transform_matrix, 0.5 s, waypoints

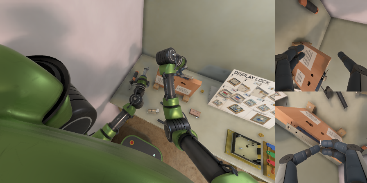R 608 18 239, 26 -11 -96, -63 74 -25, 3, tips 0 -11 129, 12 9 131, -12 8 131. L 541 186 183, 85 7 -52, 49 26 83, 90, tips 0 54 146, 12 -53 147, -12 -52 147. Base. Camera 91 31 825, 43 22 -88, 46 -89 0
right matrix: -0.732 -0.630 0.258 0.608 -0.670 0.735 -0.106 0.018 -0.123 -0.250 -0.960 0.239; gripper: 0.003; thumb: 0.000 -0.011 0.129; index: 0.012 0.009 0.131; middle: -0.012 0.008 0.131
left matrix: -0.195 0.491 0.849 0.541 0.962 0.265 0.068 0.186 -0.192 0.830 -0.524 0.183; gripper: 0.090; thumb: 0.000 0.054 0.146; index: 0.012 -0.053 0.147; middle: -0.012 -0.052 0.147
base: 0.000 0.000 0.000

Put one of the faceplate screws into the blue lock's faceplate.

right matrix: -0.727 -0.631 0.271 0.640 -0.674 0.731 -0.107 0.076 -0.131 -0.260 -0.957 0.227; gripper: 0.002; index: 0.012 0.008 0.131; middle: -0.012 0.009 0.131
left matrix: -0.237 0.495 0.836 0.534 0.949 0.302 0.090 0.196 -0.208 0.815 -0.541 0.172; thumb: 0.000 0.055 0.146; middle: -0.012 -0.053 0.147
